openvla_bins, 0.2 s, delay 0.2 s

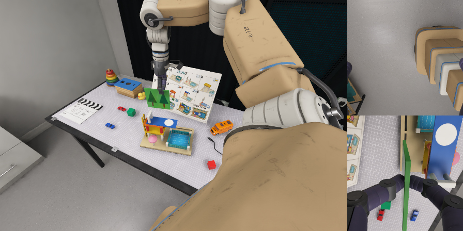R -49 -114 612, -1 70 71, -20 69 -69, 0, tips 0 -6 144, 0 9 145. L -523 245 93, 0 71 71, 64 -54 54, 126, tips 0 75 146, 0 -74 147. Base. Head -50 45. Camera 1375, 0 -71 -71

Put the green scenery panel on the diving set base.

129 149 151 126 127 128 0 128 128 128 128 128 128 128 128 128 128 128 128 255 128 128 128 128 128 128 128 128 128 128 128
